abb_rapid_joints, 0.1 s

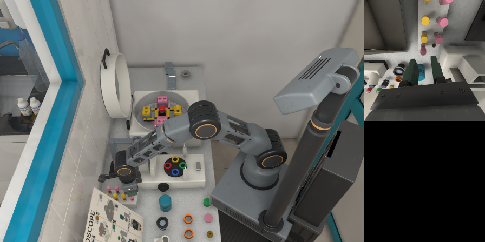R joints -41 46 85 -1 49 -7, 460 340 131, 0 -1 -100, 75 -67 1, 30. Torso joints 557. Base. Camera -54 728 1228, 38 -55 -75, -83 -56 0
MoveAbsJ [-40.5,45.7,85.5,-0.6,49.4,-7.4], vmax, fine, tool0;
g_MoveTo 29.9;
Set_torso [556.8];
Set_base [0.0,0.0,0.0];

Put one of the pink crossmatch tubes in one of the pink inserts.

MoveAbsJ [-40.7,47.4,85.1,-0.5,47.7,-7.1], vmax, fine, tool0;
